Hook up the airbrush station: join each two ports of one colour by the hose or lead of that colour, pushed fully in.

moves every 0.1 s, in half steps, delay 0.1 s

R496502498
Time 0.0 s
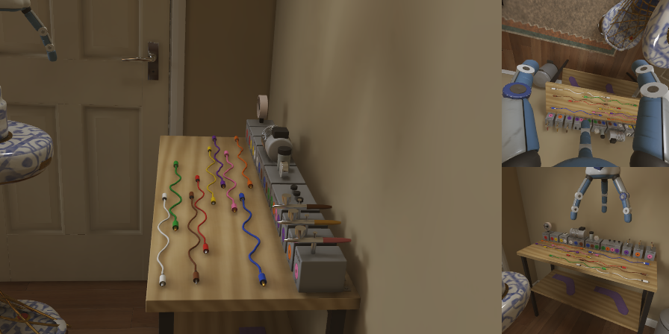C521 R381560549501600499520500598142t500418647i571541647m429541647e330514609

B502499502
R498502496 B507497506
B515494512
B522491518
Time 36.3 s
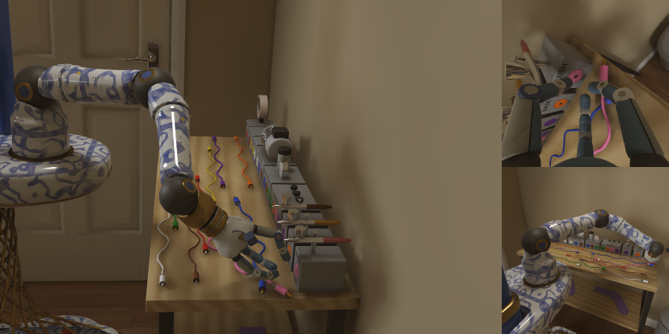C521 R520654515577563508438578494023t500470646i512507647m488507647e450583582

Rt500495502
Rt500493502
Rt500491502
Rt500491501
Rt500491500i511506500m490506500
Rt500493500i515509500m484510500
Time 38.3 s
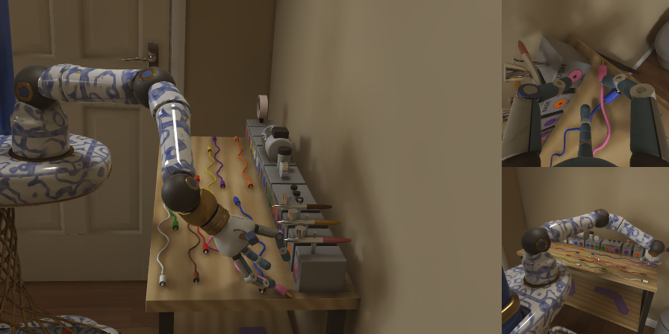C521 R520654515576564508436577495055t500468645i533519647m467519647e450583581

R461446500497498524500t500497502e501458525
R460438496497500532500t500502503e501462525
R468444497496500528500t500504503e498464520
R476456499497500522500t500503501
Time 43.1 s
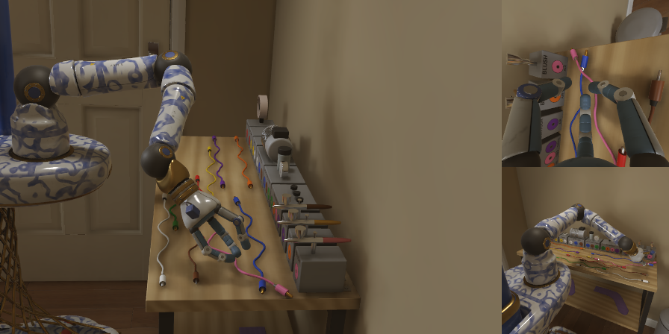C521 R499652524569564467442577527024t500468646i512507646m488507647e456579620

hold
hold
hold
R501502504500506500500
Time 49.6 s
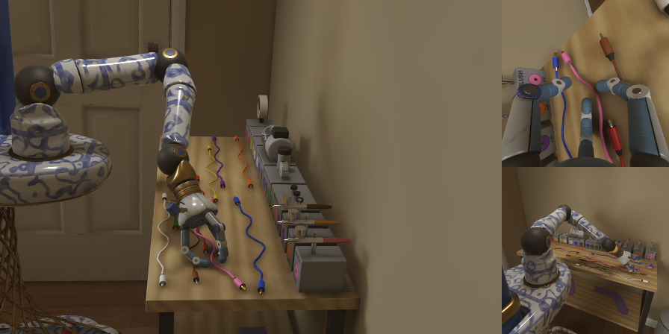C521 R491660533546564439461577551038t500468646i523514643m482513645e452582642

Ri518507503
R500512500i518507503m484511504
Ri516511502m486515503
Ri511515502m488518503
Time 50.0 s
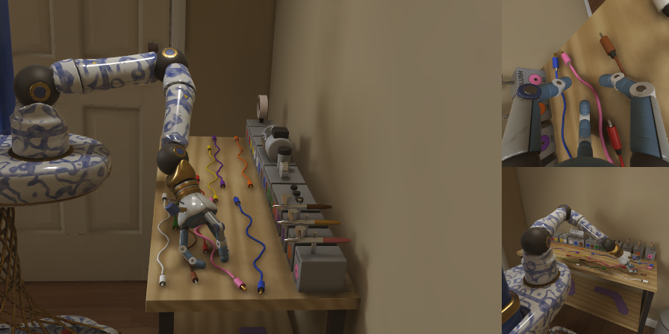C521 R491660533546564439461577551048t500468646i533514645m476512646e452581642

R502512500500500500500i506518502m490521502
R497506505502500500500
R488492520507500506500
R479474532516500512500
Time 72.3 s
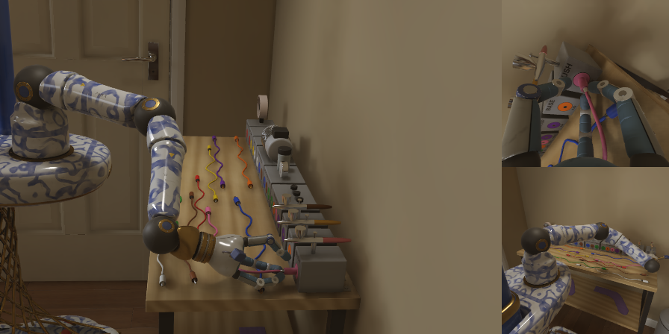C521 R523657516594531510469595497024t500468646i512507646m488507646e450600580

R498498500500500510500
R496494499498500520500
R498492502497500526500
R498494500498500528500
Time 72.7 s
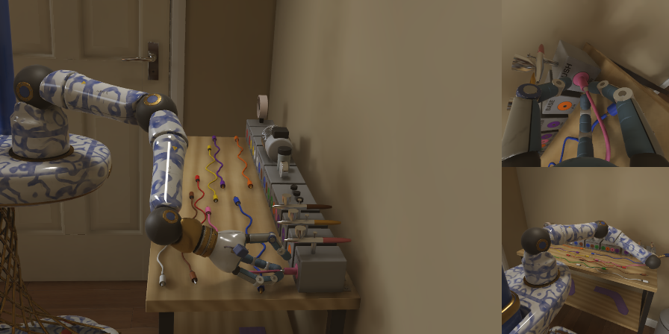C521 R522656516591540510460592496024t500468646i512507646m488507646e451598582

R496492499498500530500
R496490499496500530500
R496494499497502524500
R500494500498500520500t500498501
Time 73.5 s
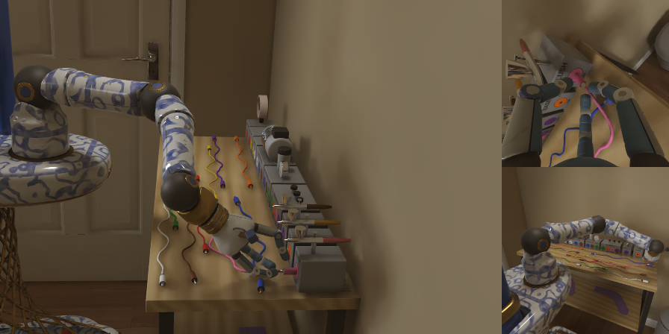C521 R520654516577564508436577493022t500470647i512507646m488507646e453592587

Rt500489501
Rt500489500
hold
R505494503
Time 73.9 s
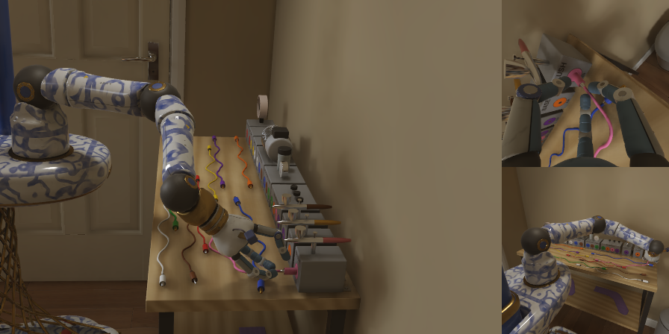C521 R520654515577564508437577494024t500467646i512507646m488507646e453592587

R496478509500496502500t500492501
R484460519500492502500t500495501
R478464536500482502500t500497502e505476517
R474478544500470502500t500501502
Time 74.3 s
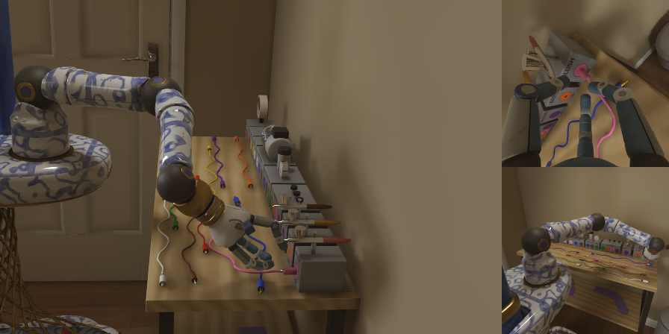C521 R516648520576564512437577489028t500462647i512507646m488507646e453588589

R472494547502464500500t500505500
R473498549502462500500
R477502552502462500500
R477502550500462500500t500501499
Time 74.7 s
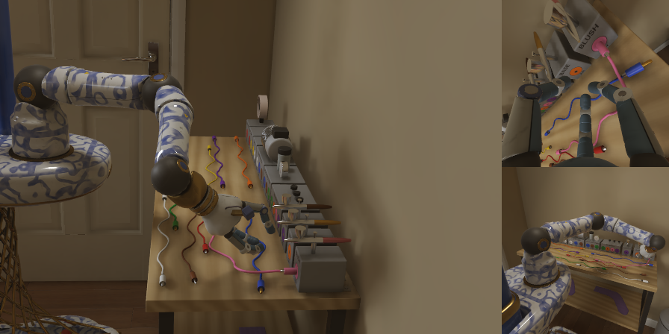C521 R511647529570565529440576475024t500467647i512507646m488507646e453588589

R475502550502462498500t500501499
R475502552502460498500e495484493
R477504552502460500500e493472492
R479502553502462500500e493466492
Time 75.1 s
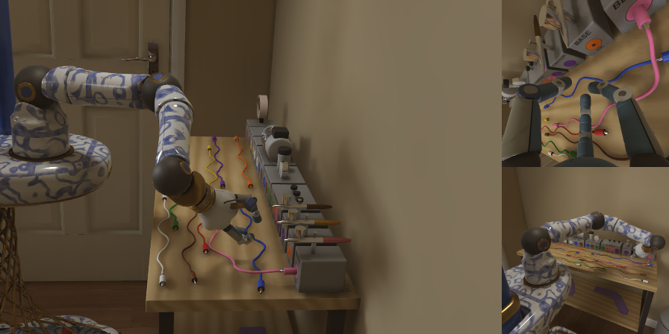C521 R506647540560565547449576460024t500468646i512507646m488507646e453587588

R479502553502462500500e493466494
R477500552502462500500e493466496
R477500552500462500500e493464496
R477500552500462498500e492464498
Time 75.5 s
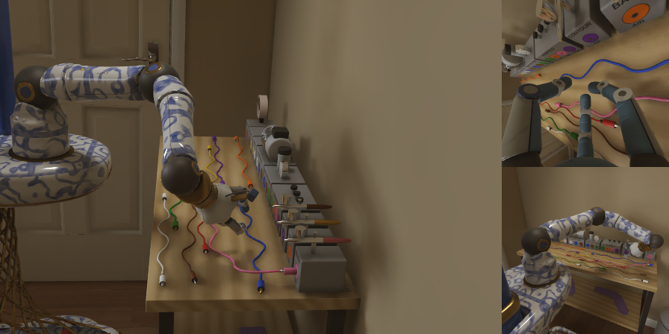C521 R500647552545565562462576448024t500468646i512507646m488507646e452581587

R479502553502462500500e492468498
R479502553502462500500e492468498
R477502552500462500500e494470501
R477504552500462500500e493472503
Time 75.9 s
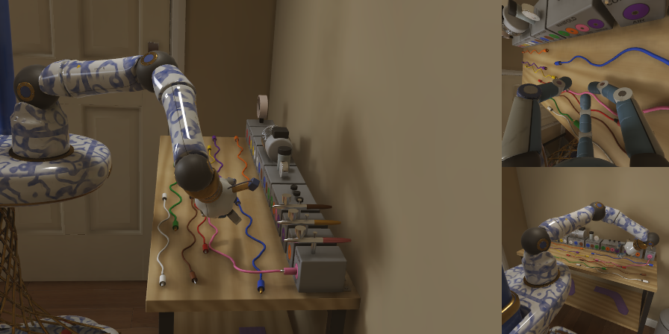C521 R495647563527565571477576439024t500468646i512507646m488507646e450574587

R478508555502462500500e493474503
R479512553502462500500e495480503
R477516548500464500500e497484505
R478518544500466500500e499488506
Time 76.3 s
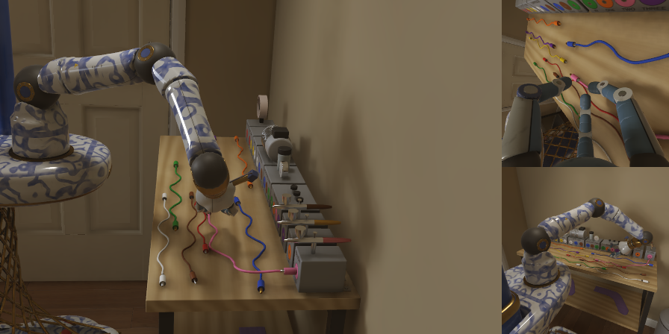C521 R489649575506564576495576436024t500468646i512507646m488507646e449570588

R481516541500472500500e498486508
R485516532500480500500e497486505
R492510519e498488502
R497504505
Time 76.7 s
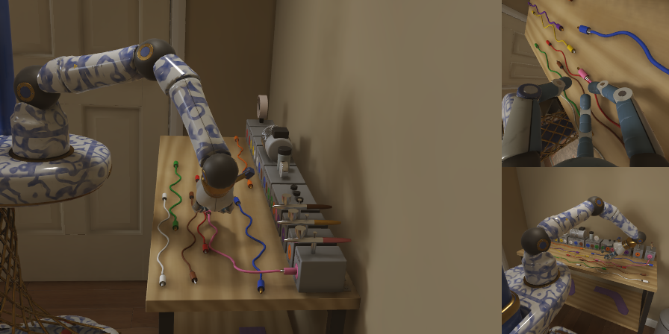C521 R485652583492565576507576436024t500468646i512507646m488507646e449568589

hold
hold
R500506518
R498512538
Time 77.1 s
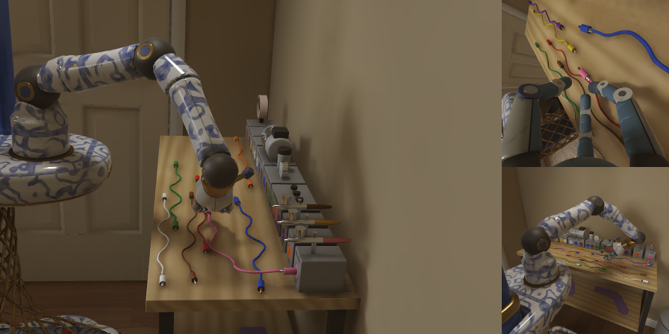C521 R485652583492565576507576436024t500468646i512507646m488507646e449567589

R496514548500498500500
R495516544
R496522538
R498526528
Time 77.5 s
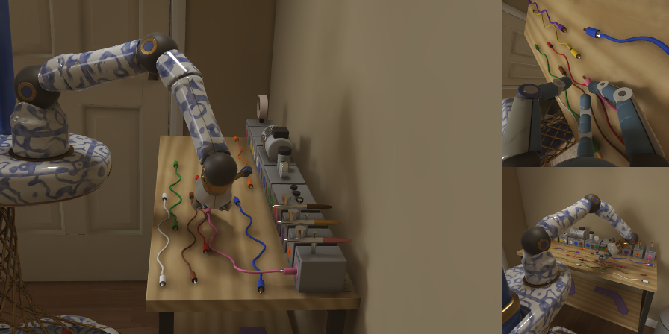C521 R484655593492565576507576436024t500468646i512507646m488507646e450565595

R499526514
R502520502
R512512501500508500500
R522506503500514500500
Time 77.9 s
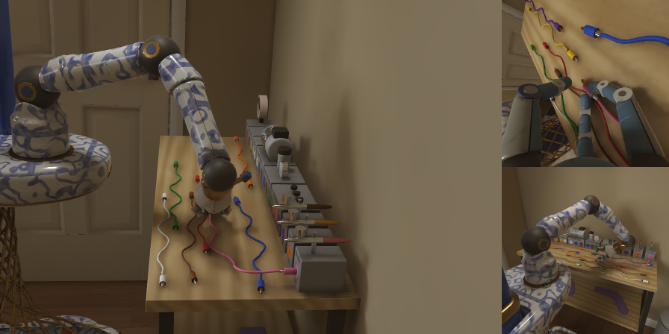C521 R485660596492564576507576436024t500468646i512507646m488507646e451567596

R526502503500516500500
R526502501500516500500m500501501
R516500493500512500500m501501501
R506500483
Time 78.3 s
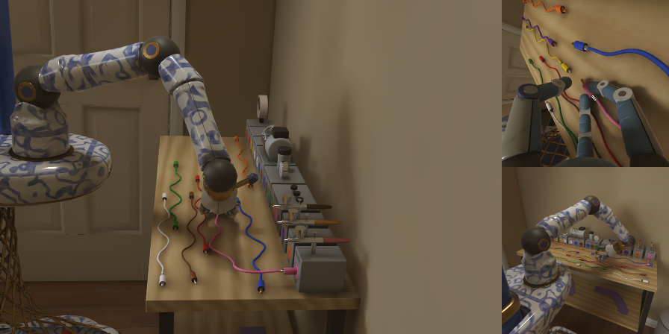C521 R490660596501564577499577436024t500468646i512507646m488507647e451567596

R500504480
R498508479
R499510484m500500499
R501512488
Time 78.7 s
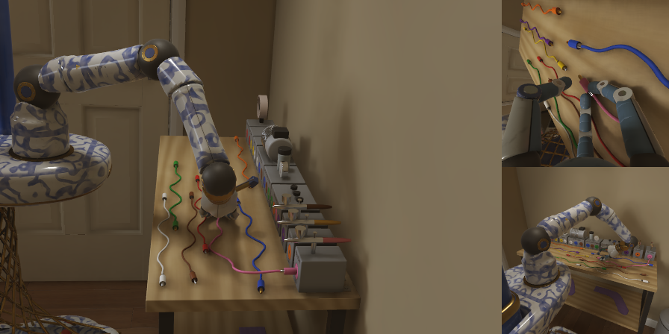C521 R490660592502564576498576436024t500468646i512506646m489507647e451569593

R499512494
R500510498
R500506500
Ri500502501m499501501
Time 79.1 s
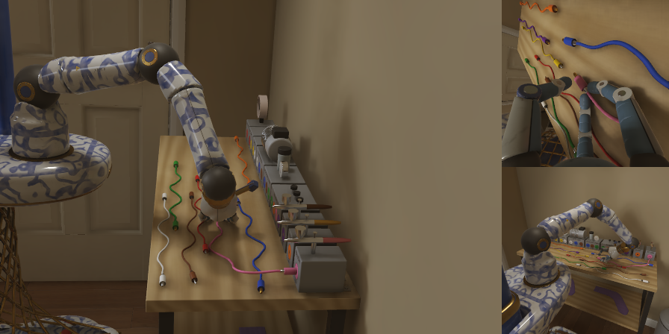C521 R490662590502564577498577436023t500468646i512505646m489506646e451571592

Ri500504501m499502501
Ri500506502m499503502
R500504502i490500499m508497499
Ri486498497m513495497
Ri489498497m511496497
Ri492501498m510498497
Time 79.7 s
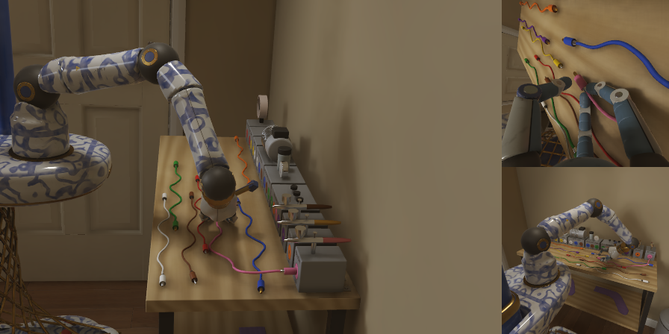C521 R490662590502564576498576436019t500468646i508504647m491504647e451571592

Ri492502498
Ri492503498
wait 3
Ri493503498
hold
hold
R500486502
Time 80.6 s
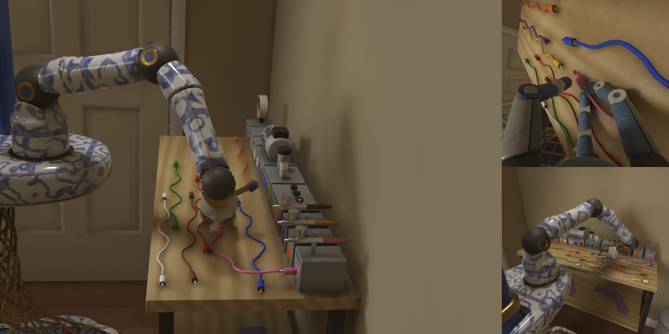C521 R490662590502564576498577436018t500468646i509504648m491504648e451571592

R500470502
R500464500i492501498
R500470500i490500497
R500484500
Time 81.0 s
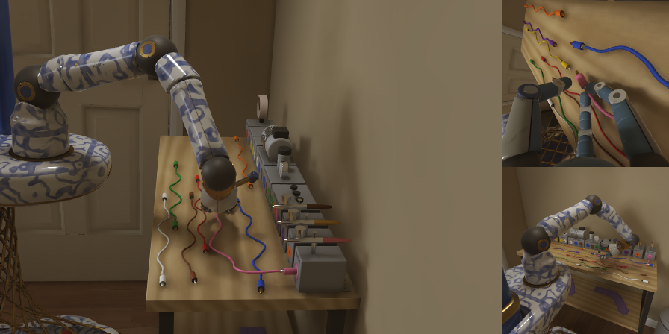C521 R490656591502564576498576436019t500468646i509505649m491505649e450566593

Ri489499497
Rm510497495
Ri489499497m511497495
R502500498
R509488496502504500500
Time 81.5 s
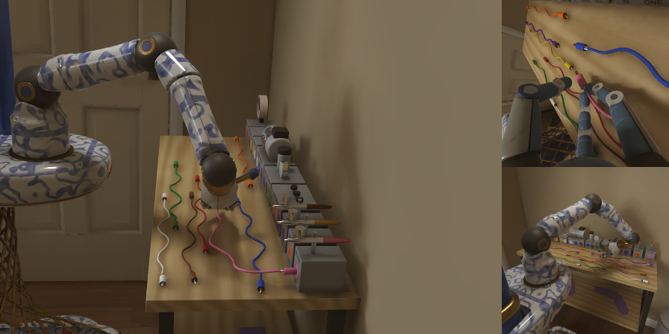C521 R490654591502564576498576436018t500468646i506504649m490505649e449565593

R516478493506512499500
R514482493506524499500e490480498
R509492494506532499500e489474504
R507496495504536499500
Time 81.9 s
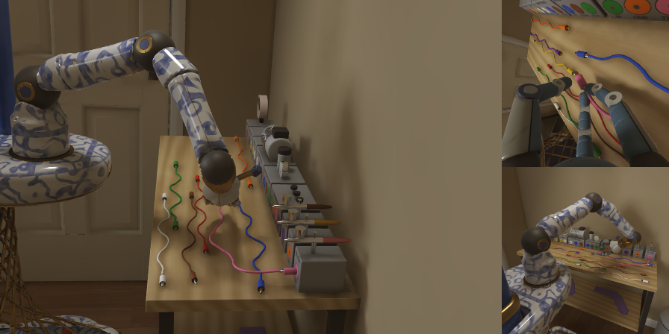C521 R493651589509562578493578438018t500468646i506504649m489505650e448563592

R505498495502538498500
R505500495502538498500
R508504493502538500500
R508506493500538500500
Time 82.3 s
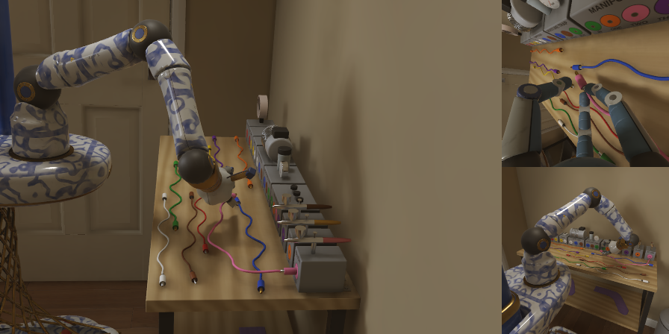C521 R495650588531560574477580445018t500468646i506504649m489505650e446557593

R507508495498538500500
R507508497498538502500
R509506498500538502500
R509506498500538500500
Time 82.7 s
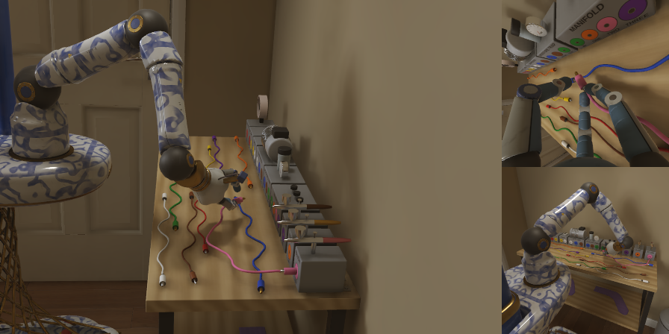C521 R497651586551560562462580454018t500468646i506504650m489505650e443552595

R509508498500538500500
R510508500500536500500
R510506500498536500500
R510508500498538498500
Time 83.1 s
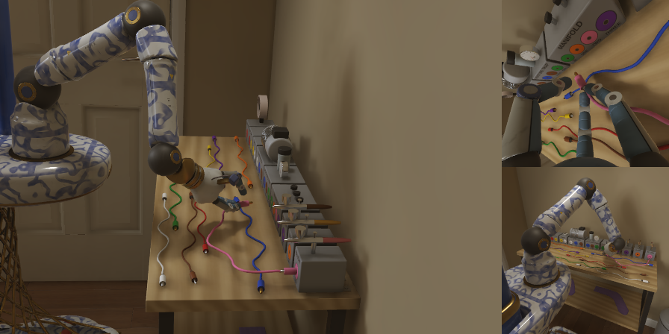C521 R500652585568559543449580469018t500468646i506504650m489505650e441547599

R512506502500538498500
R512506501500538498500
R514508501500534498500
R522510503500524498500
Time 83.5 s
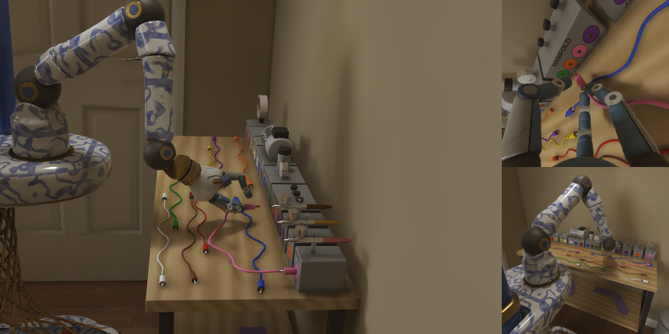C521 R503653585577559525444581482018t500468646i506504650m489505650e440545604

R528510502501514496500
R520506500
hold
R500502500498502500500
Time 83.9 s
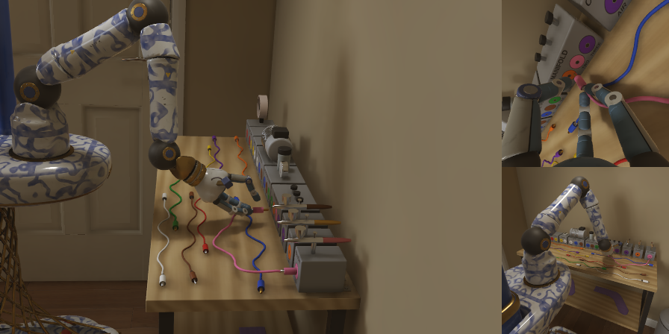C521 R508654585581557516444582490018t500468646i506504650m489505650e442546607

hold
R500502500500500500500
hold
hold
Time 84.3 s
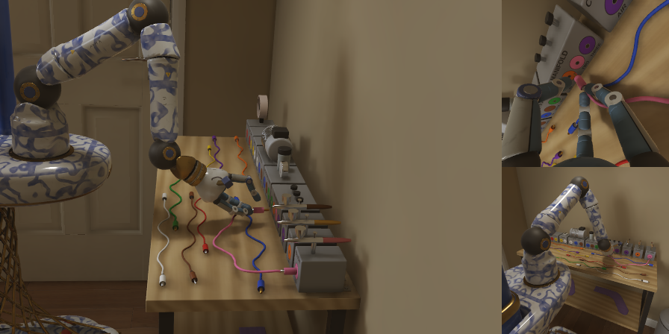C521 R508654585581557515444582490018t500468646i506504650m489505650e442546607

hold
R502504492500504500500
R503506486500510500500
R503506486500512500500
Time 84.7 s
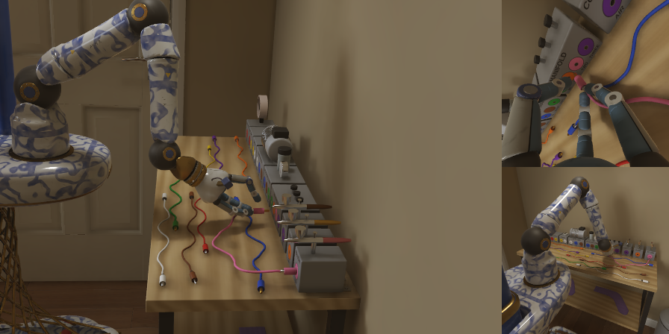C521 R508654584581557514444582491018t500468646i506504650m489505650e442546607

R504504489500510500500
hold
R500502498
hold
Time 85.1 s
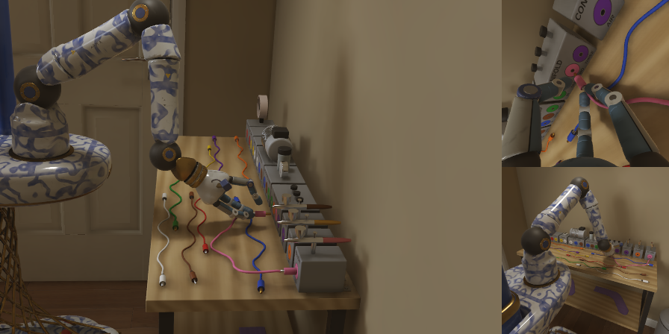C521 R508655581582557509444582494018t500468646i506504650m489505650e442547608

hold
R503500497
R505496495
R507496495
R507498495
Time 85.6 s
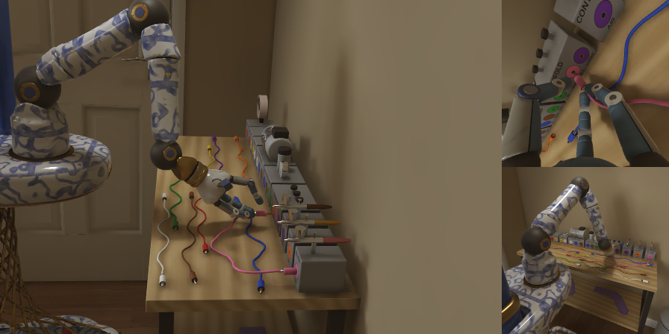C521 R509654581582557509444582494018t500468646i506504650m489505650e442546607

R508504500
R507506504
R505508505
R505508505
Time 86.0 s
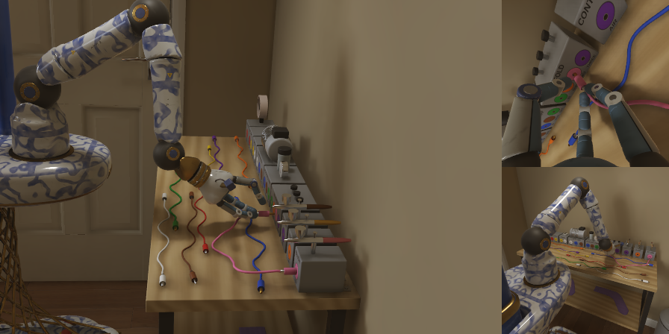C521 R511654581582557509444582494018t500468646i506504650m489505650e442547607

R505508505
R505506505
R506504501
R506502499
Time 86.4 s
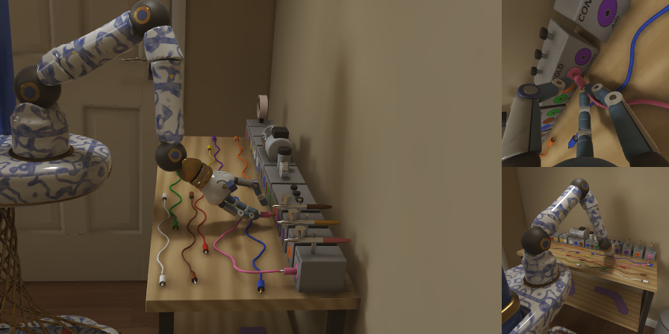C521 R512655582582557509444582494018t500468646i506504650m489505650e443548608

R508500500
R510500500
hold
R508502502i491497496m513495494
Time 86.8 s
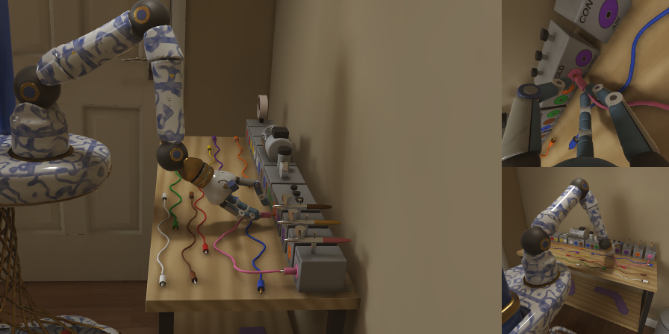C521 R512655582582557509443582494020t500468646i506506650m489507650e443548608

R508502502
hold
R506502501
R496502499
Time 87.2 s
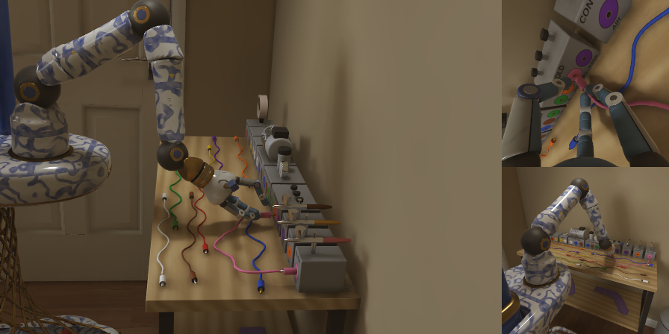C521 R512655582582557509443582494020t500468646i506506650m489507650e443548608

R486502499
R480504498
R480502498i489499496m513497494
R486502499
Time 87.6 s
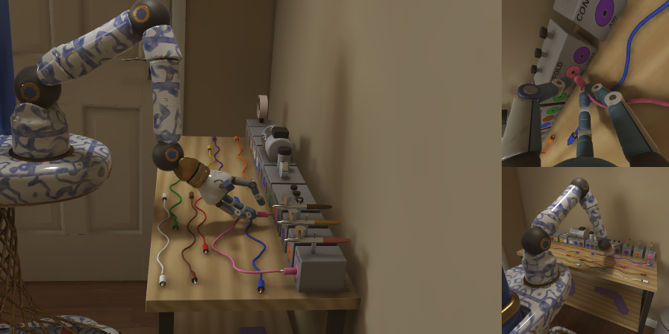C521 R509655581582557509444582494018t500468646i506504650m489505650e443547608

Ri488500496
R500502500
hold
hold
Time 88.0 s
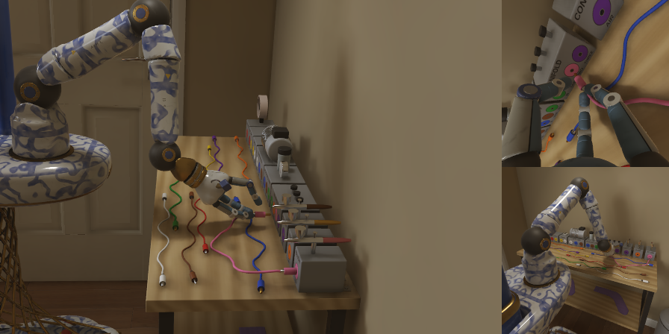C521 R508655581582557509444582494018t500468646i504505650m488505650e443547608

R502498498
R505494497
R507494495
R509498496
R508502500
